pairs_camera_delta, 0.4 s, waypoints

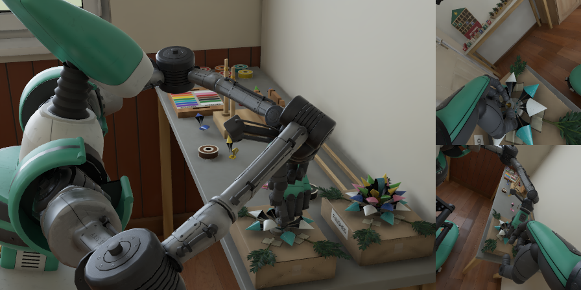R 94 88 1054, -9 88 47, 1 -47 88, 13, tips 17 27 106, 17 66 108, 6 44 74, -10 40 66, -22 39 59. L 135 164 1304, 1 92 40, -9 -40 91, 8, tips 18 -30 107, 18 -62 108, 7 -44 67, -10 -41 60, -22 -40 54. Base. Camera 774, 0 -91 -42

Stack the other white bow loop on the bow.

R: position x=+0 y=+0 z=+0 grip=+1 thumb thumb_x=+0 thumb_y=+0 thumb_z=+0 index index_x=+0 index_y=+0 index_z=+0 middle middle_x=+0 middle_y=+0 middle_z=+0 ring ring_x=+0 ring_y=+0 ring_z=+0 little little_x=+0 little_y=+0 little_z=+0 | L: position x=+1 y=+4 z=+2 rotation rx=+0.5 ry=+0.4 rz=+0.3 grip=+3 thumb thumb_x=+0 thumb_y=+3 thumb_z=+0 index index_x=+0 index_y=-3 index_z=+0 middle middle_x=+0 middle_y=+0 middle_z=-1 ring ring_x=-1 ring_y=-1 ring_z=-1 little little_x=+0 little_y=+0 little_z=+0 | base forward=+0 left=+0 turn_left=+0.0
